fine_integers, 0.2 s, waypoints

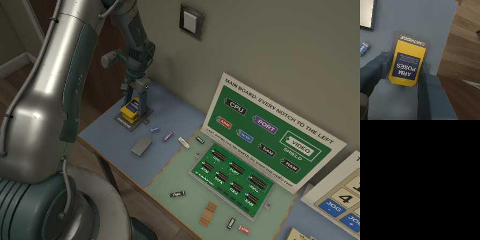R 489 224 54, -25 11 -96, 7 99 9, 57. Camera 62 -248 868, 49 27 -83, 56 -82 7
48901,22358,5422,-795,-28815,-1474,5654

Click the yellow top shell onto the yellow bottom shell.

49068,22323,4324,-806,-28812,-1494,4686
